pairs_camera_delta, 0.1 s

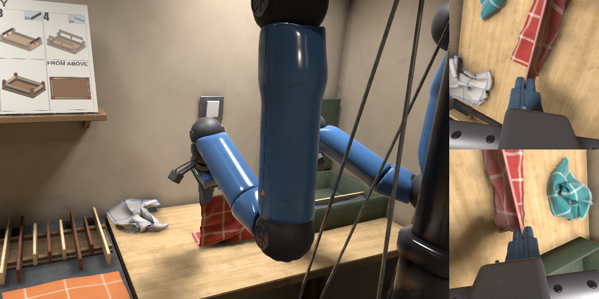R 141 113 1108, -38 77 50, -36 -63 69, 2. L -51 129 1012, -5 74 67, 43 62 -65, 2. Base. Camera 549, 5 -96 -26

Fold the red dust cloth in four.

R: position x=+9 y=+22 z=-14 rotation rx=-1.4 ry=-0.4 rz=-0.7 grip=+2 | L: position x=+8 y=+22 z=-14 rotation rx=-1.4 ry=+0.6 rz=-0.4 grip=+3 | base forward=+0 left=+0 turn_left=+0.0
